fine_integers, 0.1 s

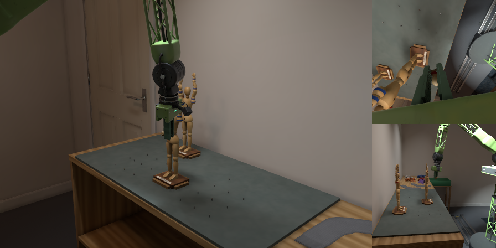R 733 -109 1084, 8 11 -99, -90 -41 -12, 14. Base. Camera -25 -1043 1487, 64 71 -28, 75 -67 1
73347,-10861,108391,-25327,16188,-114,1363,0,0,0

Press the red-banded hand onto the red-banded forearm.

74336,-8889,114351,-25828,12619,1872,16,-8,-14,-5
